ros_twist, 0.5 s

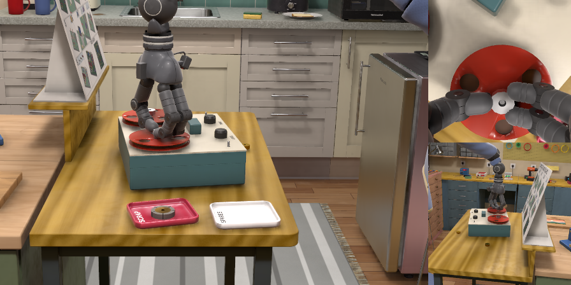R 726 79 101, 0 0 -100, -80 61 0, 14, tips 0 -19 158, 15 17 160, -15 18 160. Base. Camera 355 1443 512, 18 -94 -29, -98 -19 2

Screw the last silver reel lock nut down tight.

twist: {linear: {x: -0.004, y: -0.002, z: 0.000}, angular: {x: 0.00, y: 0.00, z: -1.87}}
gripper: {position: 0.000}
thumb: {thumb_x: 0.000, thumb_y: 0.000, thumb_z: 0.000}
index: {index_x: 0.000, index_y: 0.000, index_z: 0.000}
middle: {middle_x: 0.000, middle_y: 0.000, middle_z: 0.000}
cmd_vel: {linear: {x: 0.000, y: 0.000}, angular: {z: 0.000}}
